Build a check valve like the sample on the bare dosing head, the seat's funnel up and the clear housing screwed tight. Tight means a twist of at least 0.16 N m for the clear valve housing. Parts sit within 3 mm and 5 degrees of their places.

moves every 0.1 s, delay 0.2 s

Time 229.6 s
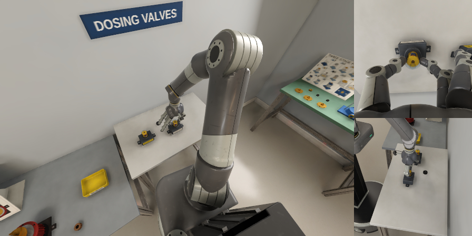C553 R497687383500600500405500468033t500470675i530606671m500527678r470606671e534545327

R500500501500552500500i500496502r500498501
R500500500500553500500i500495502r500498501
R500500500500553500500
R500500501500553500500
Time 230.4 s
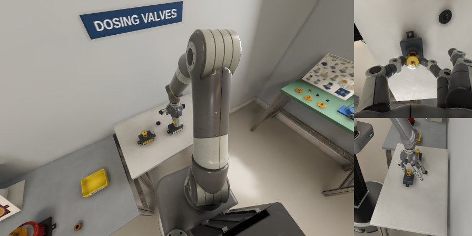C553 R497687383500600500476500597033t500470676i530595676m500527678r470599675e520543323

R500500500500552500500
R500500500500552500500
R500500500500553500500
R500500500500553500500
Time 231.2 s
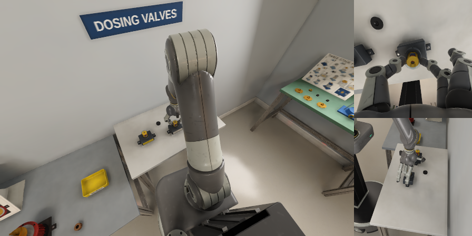C553 R497688383500600500599500517033t500470676i530595676m500527678r470599675e508543320

R499501500500552500500
R500500500500552500500e486503497
R500500500500552500500
R500501500500547500500
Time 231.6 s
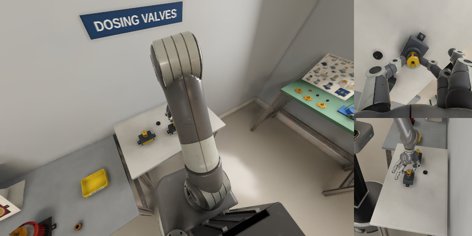C553 R497688383500600500579500439033t500470676i530595676m500527678r470599675e500544318

R499500500500541500500
R499500500500536500500
R500500500500530500500
R500500500500524500500
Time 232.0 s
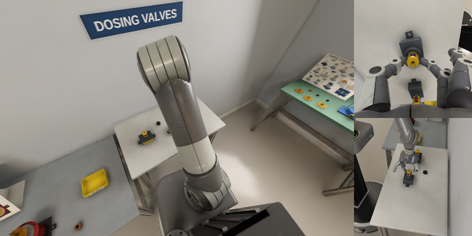C553 R497688383500600500521500402033t500470676i530595676m500527678r470599675e493545316

R500500500500519500500e486505497
R500500500500511500500
hold
hold
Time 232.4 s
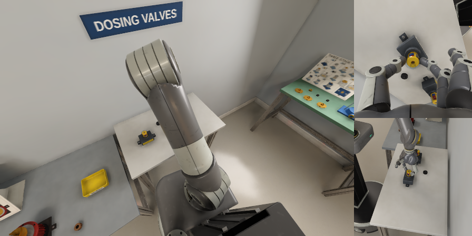C553 R497688383500600500488500401033t500470676i530595676m500527678r470599675e488547315

hold
hold
Rt500507498m500489497
Rt500501500m500499500e493503499
R500500500500501500500t500498500m500501500
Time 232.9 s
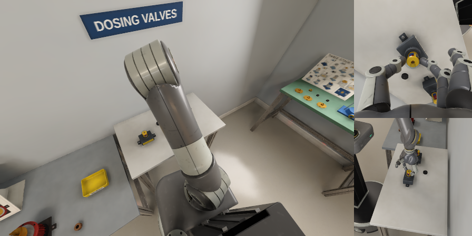C553 R497688383500600500488500401034t500470676i530595676m500527678r470599675e487547315

Rt500497500m500502500e493503499
Rt500496500m500503500
R500497500t500492500i500508496m500508500r500507496e493502496
R500489500t500490500i500517491m500511500r500515491e493500491
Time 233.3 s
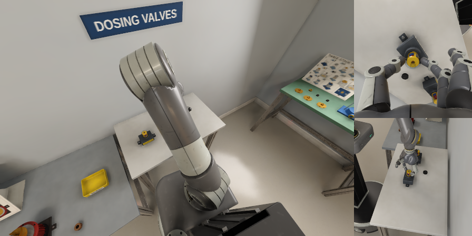C553 R497688383500600500488500401039t500467676i530595676m500530678r470599675e485548314

R500480500t500492500i500517491r500515490e499494487
R500467500i500516489r500513491e506488481
R500458499i500514489r500510492e504487475
R501456497i500511491r500509492e504488474
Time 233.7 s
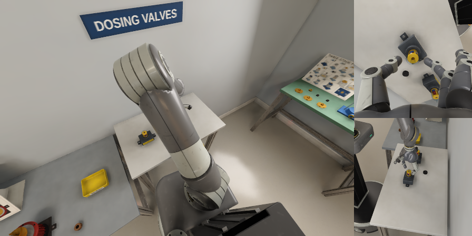C553 R497681383500600500487500401058t500459676i530611668m500540678r470613667e483547311

R501460496r500505495e502491475
R501470496i500504497e500494482
R501481497r500503497e498497489
R500491499r500503497e496500495
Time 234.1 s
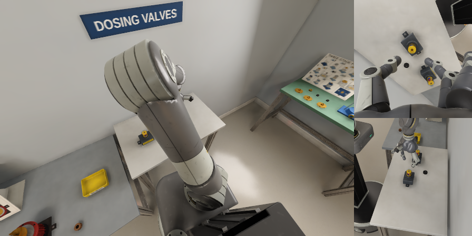C553 R497663381499600501487501401060t500458676i530623658m500541678r470619662e486542299

R500498500r500503497
Rr500503497
Rr500504496
hold
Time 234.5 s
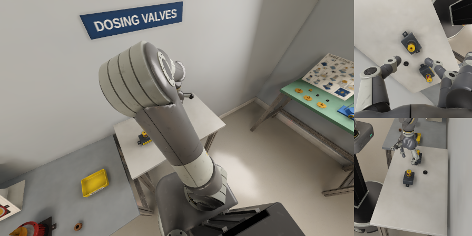C553 R498659381500600500487500401060t500458676i530625657m500541678r470616664e485541296

Rr500506495
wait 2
Rr500505496
Rr500505496
Rr500505496
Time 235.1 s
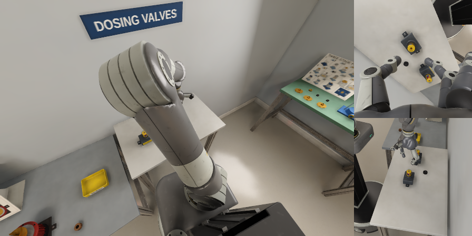C553 R498659381500600500487500401060t500458676i530625657m500541678r470618663e485541296

Rr500504496
Rr500503497
hold
hold
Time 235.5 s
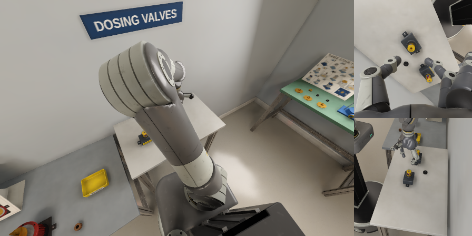C553 R498659381500600500487500401060t500458676i530625657m500541678r470622659e485541296

hold
hold
hold
hold
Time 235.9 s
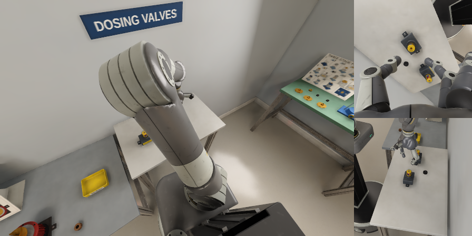C553 R498659381500600500487500401060t500458676i530625657m500541678r470624657e485541296

hold
hold
hold
hold
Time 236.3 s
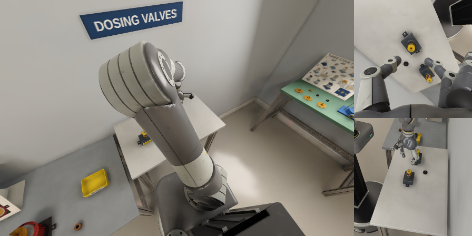C553 R498659381500600500487500401060t500458676i530625657m500541678r470624657e485541296

done
